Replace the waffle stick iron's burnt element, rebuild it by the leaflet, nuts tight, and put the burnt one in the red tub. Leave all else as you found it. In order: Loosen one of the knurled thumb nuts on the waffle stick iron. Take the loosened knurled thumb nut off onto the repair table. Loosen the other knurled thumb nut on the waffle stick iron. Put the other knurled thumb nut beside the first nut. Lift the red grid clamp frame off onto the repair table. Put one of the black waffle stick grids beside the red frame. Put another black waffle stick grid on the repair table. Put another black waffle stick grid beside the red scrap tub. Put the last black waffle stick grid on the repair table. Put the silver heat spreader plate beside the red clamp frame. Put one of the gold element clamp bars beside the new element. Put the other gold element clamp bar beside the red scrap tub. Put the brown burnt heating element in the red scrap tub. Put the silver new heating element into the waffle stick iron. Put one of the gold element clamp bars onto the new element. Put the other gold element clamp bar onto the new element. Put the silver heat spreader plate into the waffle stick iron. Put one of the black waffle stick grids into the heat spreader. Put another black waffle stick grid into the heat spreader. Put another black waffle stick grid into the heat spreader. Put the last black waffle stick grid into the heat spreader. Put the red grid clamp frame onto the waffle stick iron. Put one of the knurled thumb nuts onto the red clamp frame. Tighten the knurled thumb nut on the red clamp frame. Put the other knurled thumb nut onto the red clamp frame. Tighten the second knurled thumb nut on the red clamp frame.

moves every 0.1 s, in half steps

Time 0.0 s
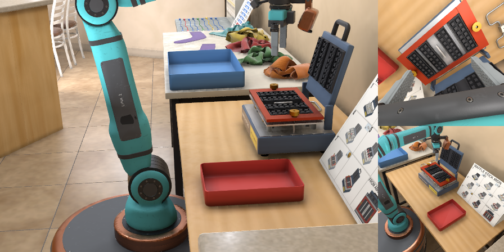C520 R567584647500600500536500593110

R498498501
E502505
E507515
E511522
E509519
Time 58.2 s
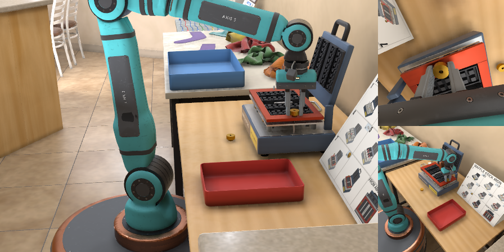C520 R573624608500600500400500501026

R498496500500360500500
R498496500500368500500
R499496502500406500500
R499496502500448500500
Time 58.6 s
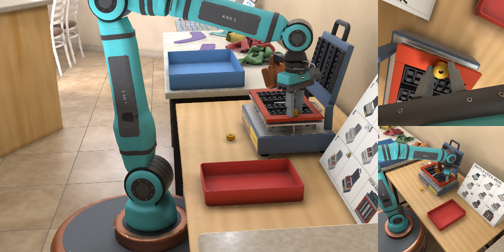C520 R573624608500600500426500433026

hold
hold
hold
hold
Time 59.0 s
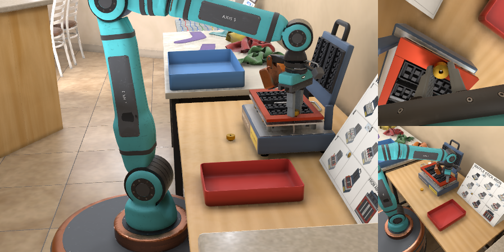C520 R573624608500600500431500427026

R499496501500500500510
R499496501500500500508
hold
hold
R499500499500524500500
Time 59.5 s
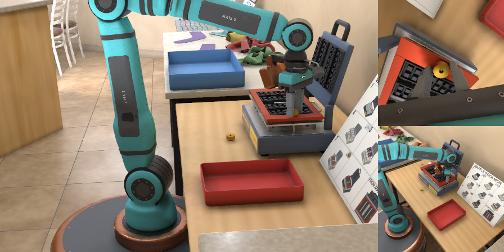C520 R573623608500600500432500427034

R499500499500568500500
R497498500500608500500
R497498500500630500500
R497498501500636500500
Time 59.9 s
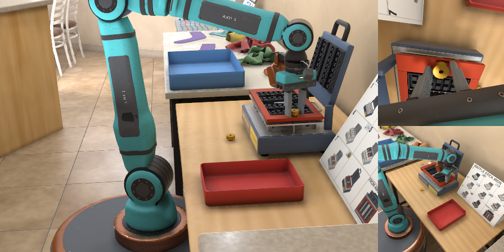C520 R573623608499600500405500468034

R498498499501638498500
R500498500500638498500
R498498500500638500500
R498498501500638500500
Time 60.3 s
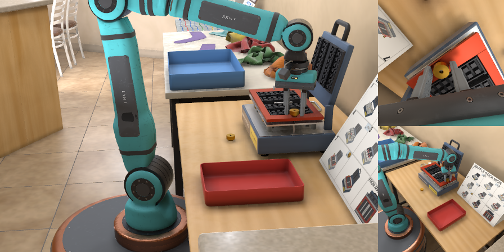C520 R573624608500600500410500544034

R498498501500640500500
R498498501500640500500
R499498502500640500500
R497498501500638500500
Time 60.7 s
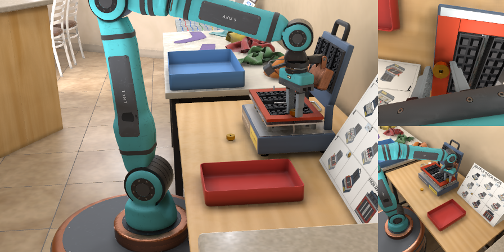C520 R573624608500600501470499595034

R497498501498638499500
R498498500498638500500
R498498500498638500500
R498498501500638500500
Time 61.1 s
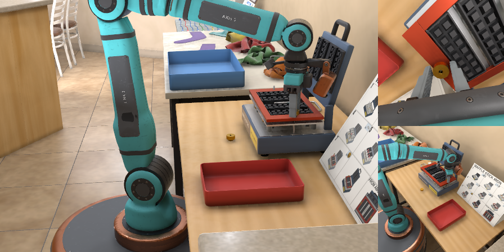C520 R573624608500600500547500588034

R498498501500638500500
R498498501500640500500
R499498502500640500500
R499498502500640500500
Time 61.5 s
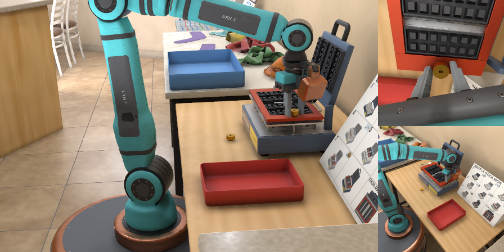C520 R573624608500600500593500538034

R498498499500638500500
R498498500500638500500
R498498500500638502500
R498496501501638502500
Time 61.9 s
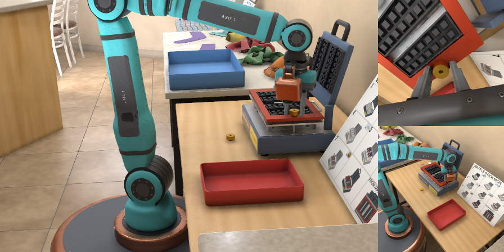C520 R573624608500600500587500451034

R498498501501638502500
R500498500500616500500
R500498500500574500500
hold
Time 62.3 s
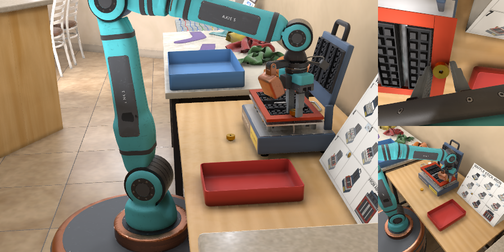C520 R573624608500600500541500409034

hold
hold
hold
R497498501500500500466
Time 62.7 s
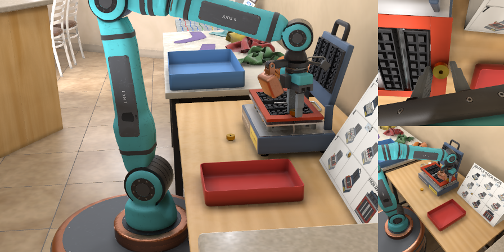C520 R573623608500600500533500406034

hold
hold
hold
R498498499500492500500
R498498499500454500500
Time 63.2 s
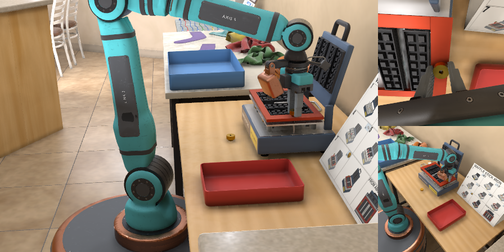C520 R573623608500600501534500406026

R498498499500412500500
R497498501500380500500
R497498501500366500500
R497498500500362500500
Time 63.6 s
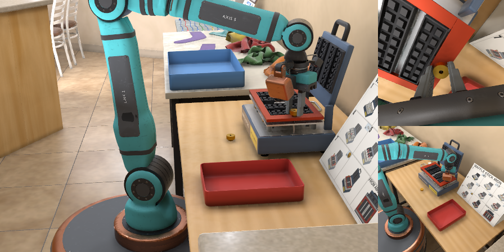C520 R573623608500600500579501439026

R497498500499362498500
R497498499499362498500
R498498499499362498500
R498498498500360498500
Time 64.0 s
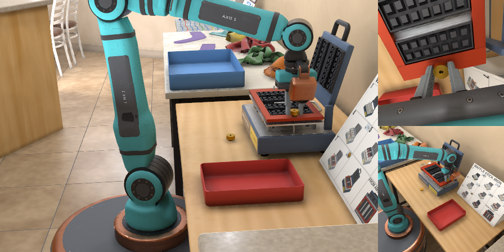C520 R573623609500600500600500504026

R498498500500360498500
R498498499501360498500
R500498500501362498500
R500498500501362499500
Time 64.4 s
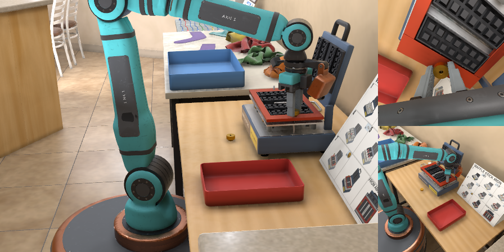C520 R573623608500600500559500581026

R500498500502362499500
R500498500502360499500
R500498500502360500500
R500498500502362500500
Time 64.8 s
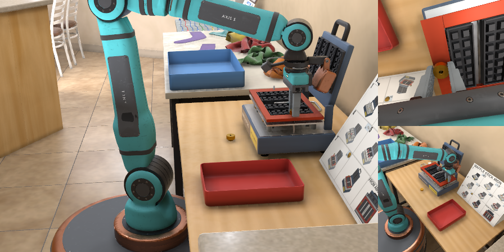C520 R573623608500600500483500599026

R500498500502362500500
R499498502502362501500
R499498502502360501500
R499498501500360500500
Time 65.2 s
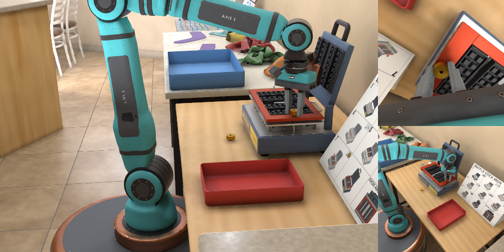C520 R573623608500600500418500557026

R499498503500360500500
R499498503500362500500
R498498502500362500500
R498498502500362500500
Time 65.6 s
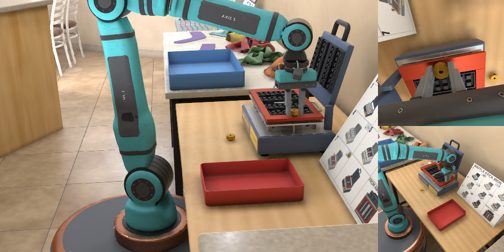C520 R573623608500600500402500481026

R498498502500368500500
R497498501500406500500
R496498502500448500500
hold
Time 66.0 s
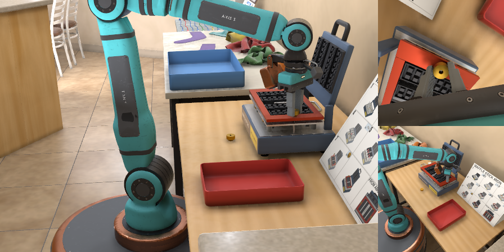C520 R573623608500600500430500429026

hold
hold
hold
R497498503501500501510
R497498503501500501507
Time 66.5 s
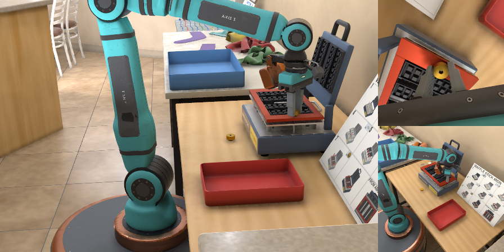C520 R573623608500600500432500427026

hold
R497498500500502500500
R499498499500526500500
R499498499500568500500
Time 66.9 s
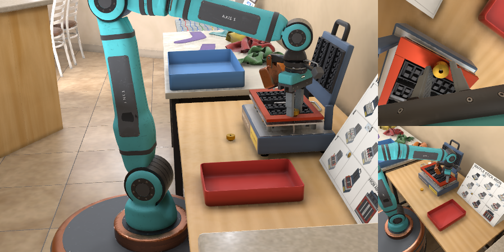C520 R573623608500600500430500429033

R500498500500606500500
R499498502500628500500
R497498501500636500500
R497498501500638500500
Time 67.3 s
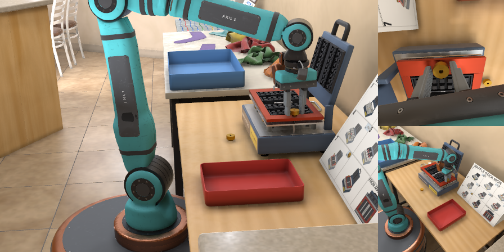C520 R573623608500600500401500486033

R498498500500640500500
R498498500500640500500
R498498501500640500500
R498498501500638500500
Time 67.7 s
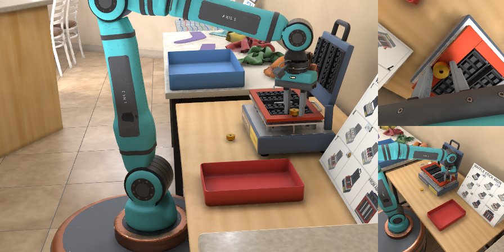C520 R573623608500600500421499562033

R498498501500638500500
R499498502500638500500
R497498501498638499500
R498498499498638499500
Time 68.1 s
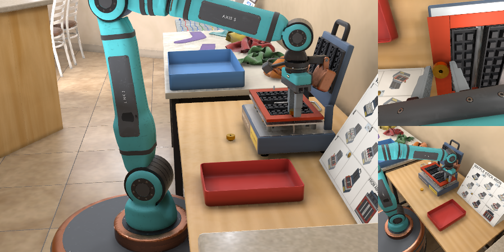C520 R573623608500600501489499599033

R498498500498638500500
R498498500500640500500
R498498501500640500500
R498498501500640500500
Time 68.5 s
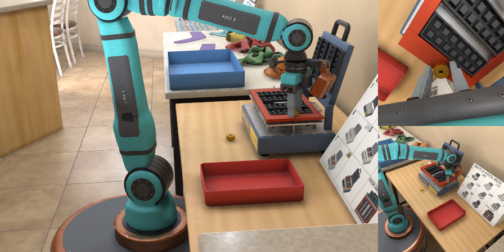C520 R573623608500600500563500577033

R498498501500638500500
R499498502500638500500
R499498502500638500500
R498498499500638500500
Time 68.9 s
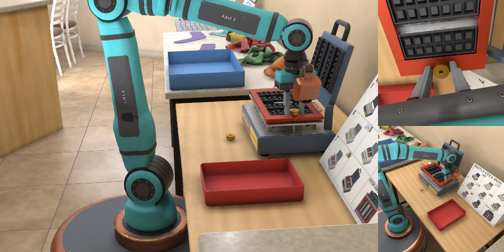C520 R573623608500600500600500509033

R498498500500638502500
R498498500500640502500
R498498501500640500500
R498498501500640500500
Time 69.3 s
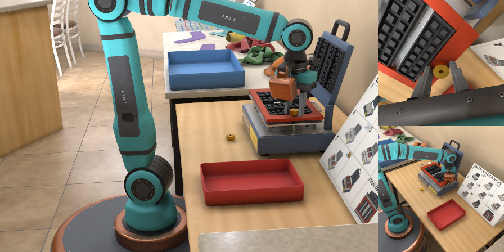C520 R573623608500600500576500435033

R498498501500614500500
R500498500500572500500
hold
R498498499
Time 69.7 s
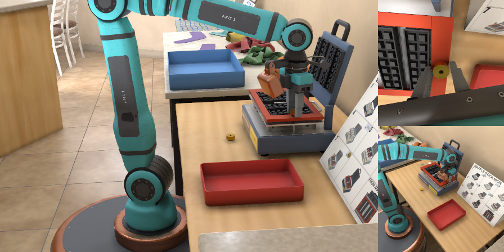C520 R573623608500600500534500406033

hold
hold
R497498501500500500466
hold
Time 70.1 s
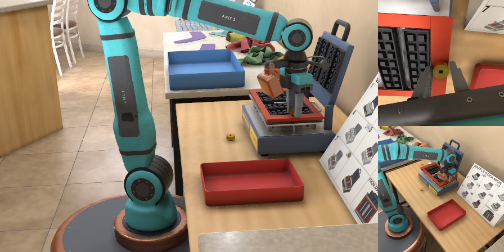C520 R573623608500600500533500406027

hold
hold
R497498501500492500500
R497498501500456500500
R497498501500412500500
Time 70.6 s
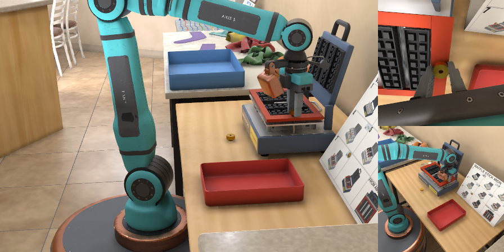C520 R573623608500600500539500408027

R497498501500380500500
R497498501500366500500
R499498502500362500500
R498498501500360500500
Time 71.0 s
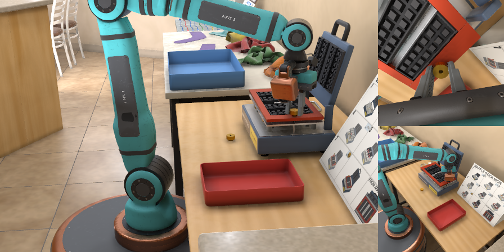C520 R573623608500600500590500455027

R498498501500360500500
R498498501500360500500
R498498500500360500500
R498498502500360500500
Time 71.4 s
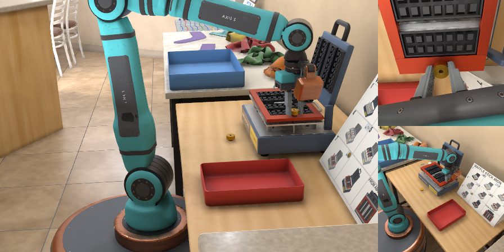C520 R573623608500600500594500534027

R497498501500360500500
R497498501500362500500
R499498501500362500500
R498496501500362500500
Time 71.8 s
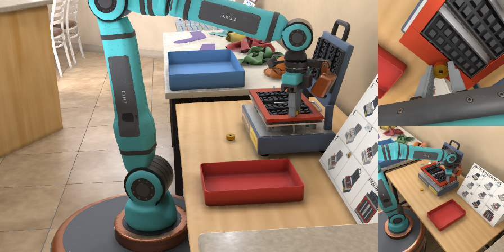C520 R573623608500600500542500591027

R498496501500360500500
R498496500500360500500
R498496500500360500500
R498498500500362500500
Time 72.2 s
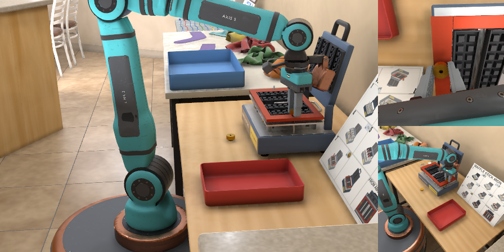C520 R573623608500600500464500593027

R497498501500362500500
R497496501500362500500
R497496500500362500500
R498496501500360500500
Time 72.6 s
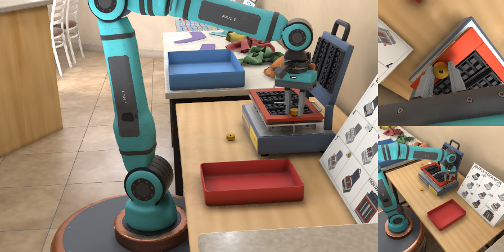C520 R573623608500600500408500540027

R498496501500360500500
R498498500500360500500
R498496500502362500500
R498496500500370500500
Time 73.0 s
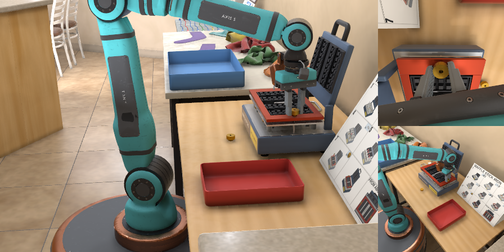C520 R573623608500600500408500462027

R497498501500406500500
R497498501500448500500
hold
hold
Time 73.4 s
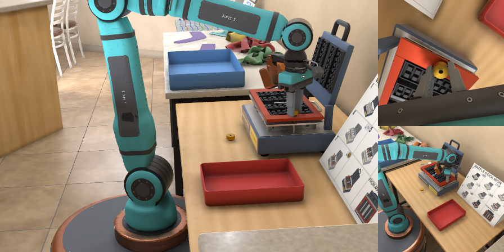C520 R573623608500600500431500428027

hold
hold
R499498501500500500510
R499498501500500500507
hold
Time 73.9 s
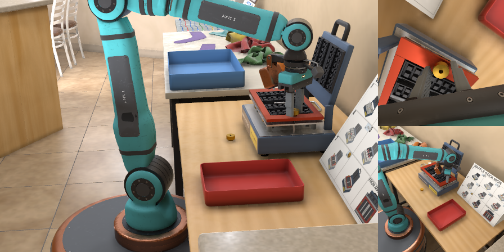C520 R573623608500600500431500427034

hold
R499498499500524500500
R499498499500566500500
R497498500500606500500
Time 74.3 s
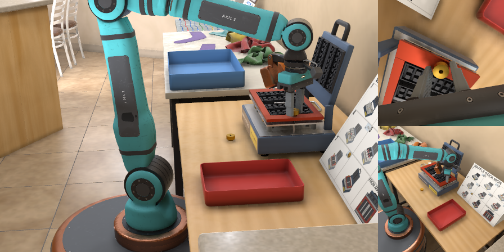C520 R573623608500600500423500436034

R497498500500630500500
R497498501500636500500
R498498499500638500500
R500498500500638500500
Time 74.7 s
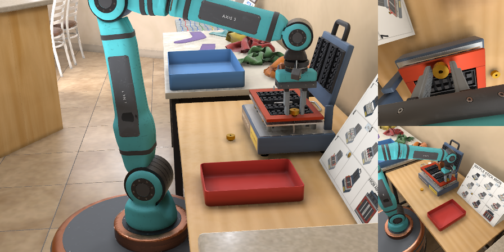C520 R573623608499600500400499506034

R498496500500640498500
R498496501499640498500
R498498501499640498500
R498498501500638500500
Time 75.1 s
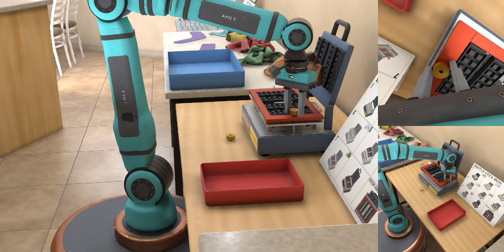C520 R573623608500600500435500576034

R499498502500638500500
R497498501500638500500
R497498501500638500500
R498498500500638500500
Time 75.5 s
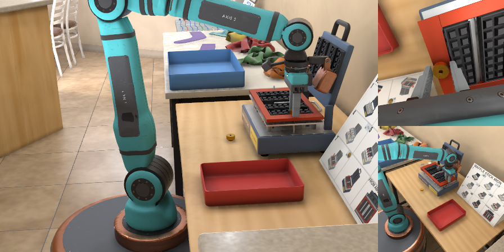C520 R573623608500600500509500600034

R498498500500638500500
R498498501500640500500
R498498501498640501500
R498498501498640501500
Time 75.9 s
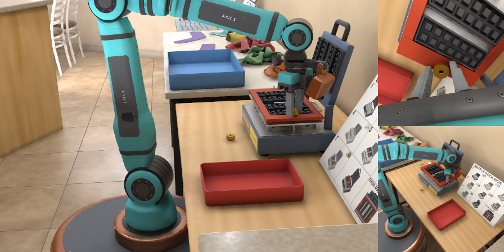C520 R573623608500600501578500563034

R499498502499638502500
R500498500500638500500
R498498499500638500500
R498498500500638500500
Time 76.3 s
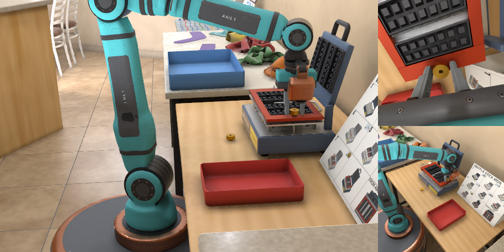C520 R573623608500600501599500489034

R498498500500638500500
R498498501500638500500
R498498501498640501500
R498498501498616501500
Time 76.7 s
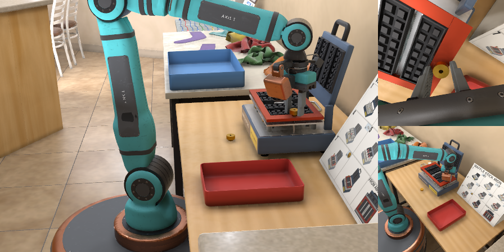C520 R573623608500600500561500421034

R499498502500572500500
R500498500500532500500
R498498499
hold
